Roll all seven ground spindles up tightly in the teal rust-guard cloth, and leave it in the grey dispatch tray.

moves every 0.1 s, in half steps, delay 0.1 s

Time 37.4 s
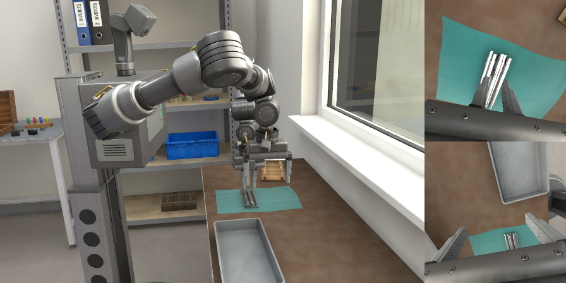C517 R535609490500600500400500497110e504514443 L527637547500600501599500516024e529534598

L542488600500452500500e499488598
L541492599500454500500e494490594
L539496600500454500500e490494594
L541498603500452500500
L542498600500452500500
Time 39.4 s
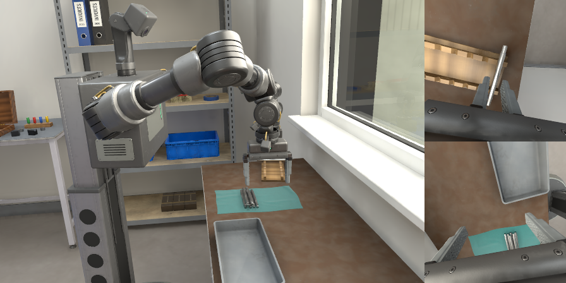C517 R535609490500600500400500497110e504514443 L561635627500600500511500599022e517537658

L500504500
L501512502500502500500
L501520502500504500500
L501526502500504500500
L501524502500504500500
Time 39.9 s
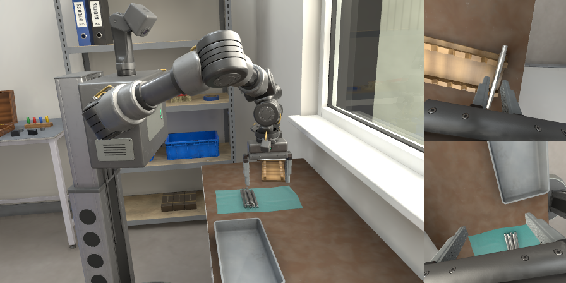C517 R535609490500600500400500497110e504514443 L561639627500600500513500599022e517539658

L501516502
L500510500500500500478
hold
L500502500
hold
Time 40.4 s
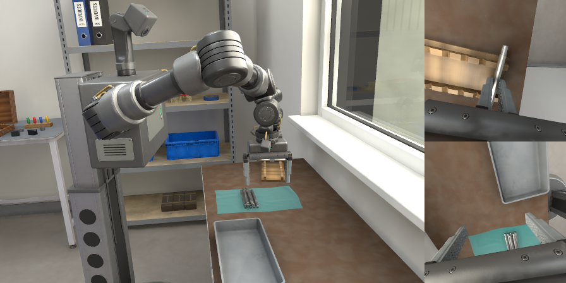C517 R535609490500600500400500497110e504514443 L561642627499600500514500599011e518541657

hold
L500500500
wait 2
L499488498
L498478492498504501500
L492468474497512502500
L485466453494520506500
L475472424492532509500
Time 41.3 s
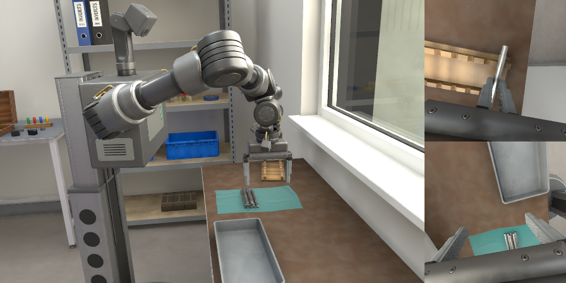C517 R535609490500600500400500497110e504514443 L559637623498600498521502598011e518538657

L468480401489542513500
L463490388488550516500
L463494385487550517500
L462498386486550515500
L462500386486550515500e528504421
